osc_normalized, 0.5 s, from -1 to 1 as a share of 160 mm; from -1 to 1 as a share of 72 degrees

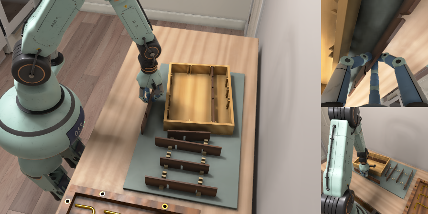R 335 158 48, -1 0 -100, -100 -1 1, 7, tips 0 -14 147, 9 6 147, -8 5 148. Base. Camera 578 -768 1024, -14 67 -73, 98 21 0

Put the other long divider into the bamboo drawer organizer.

[0.007, 0.007, 0.296, 0.000, 0.000, -0.018, 0.48, 0.000, 0.179, -0.125, -0.196, -0.115, -0.196, 0.189, -0.109, -0.206, 0.000, 0.000, 0.000]
